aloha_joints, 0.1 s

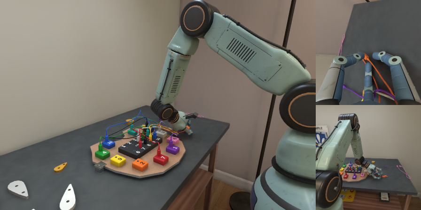R joints 4 39 113 -74 57 -21, 383 -238 784, -11 -81 -58, 8 57 -82, 23, tips 0 -19 147, 17 10 147, -17 10 147. Torso joints 189. Base. Camera 34 569 1143, 53 -80 -27, -83 -56 3
[0.074, 0.681, 1.969, -1.296, 0.996, -0.367, 0.16, 0.000, -0.019, 0.147, 0.017, 0.010, 0.147, -0.017, 0.010, 0.147, 0.189, 0.000, 0.000, 0.000]

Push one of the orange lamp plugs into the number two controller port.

[0.075, 0.672, 2.012, -1.302, 0.991, -0.326, 0.16, 0.000, -0.019, 0.147, 0.017, 0.011, 0.147, -0.016, 0.010, 0.146, 0.189, 0.000, 0.000, 0.000]
